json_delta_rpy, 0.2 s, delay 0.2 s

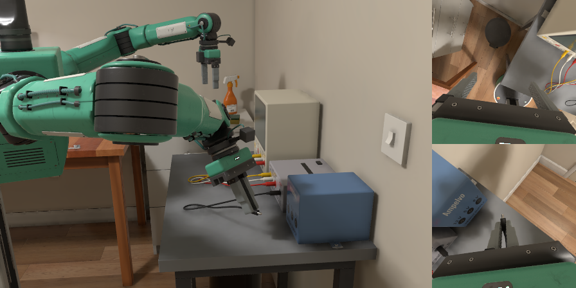R 505 -396 83, 27 -43 -86, -85 -53 0, 10. L 639 253 253, 0 0 -100, 0 -100 0, 110. Base. Camera 190 -1093 470, 31 90 -30, 94 -33 -2

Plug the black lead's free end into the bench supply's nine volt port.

{"right": {"position": {"x": 8.2, "y": -7.3, "z": -4.3}, "rotation": {"roll": 0.1, "pitch": 0.1, "yaw": 8.0}, "grip": 0.00}}
